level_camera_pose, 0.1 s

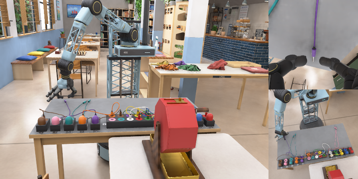R -506 576 1522, -13 97 22, -89 -2 -45, 29, tips 0 -28 158, 30 125 157, 0 25 160, -30 125 157. Base. Camera 614, 1 31 95, 100 -4 0
R373644630487597522411498455029t500500500i500500500m500500500r500500500 B500500500

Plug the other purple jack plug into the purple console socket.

R373647630486597522411498455025t500502500m500496500
